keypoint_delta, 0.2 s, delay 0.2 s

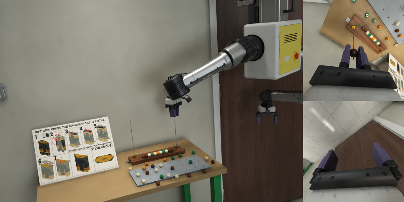R 692 653 1823, 0 100 0, -99 0 14, 94. L 91 505 1673, 0 100 0, -65 0 -76, 19. Base. Camera 1503, -2 24 97, 100 9 0

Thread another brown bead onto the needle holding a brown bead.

R500500500 L500500500490499488510499511 B500500500
